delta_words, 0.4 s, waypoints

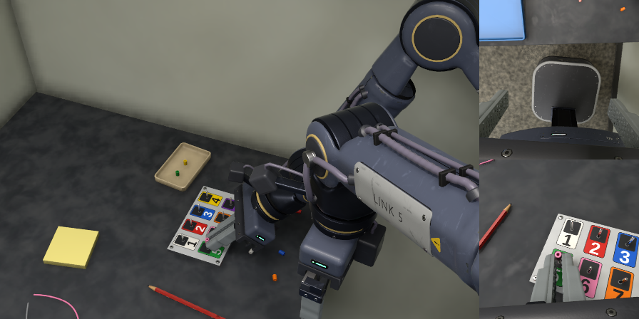R -52 897 686, -71 71 -3, -3 0 100, 6. L 101 642 428, 0 100 0, 47 0 88, 110. Camera 928, -1 71 70, 100 1 0

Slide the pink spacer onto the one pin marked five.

R down 4 tipaway 0 close 1 L right 0
